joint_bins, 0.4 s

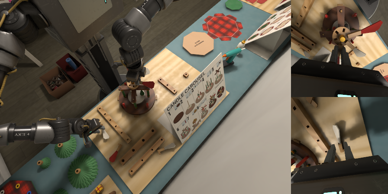R joints 63 67 -108 115 -40 -18 146, 351 -363 50, 8 24 -97, -34 -91 -25, 26. L joints 100 -11 -108 99 -69 7 -137, 407 -62 239, 0 0 -100, -39 92 0, 11. Torso joints 821. Base. Camera 712 -303 877, -31 28 -91, 77 63 -7

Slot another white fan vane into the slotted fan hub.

123 121 122 119 140 126 124 4 124 127 124 126 130 124 127 0 129 128 128 128
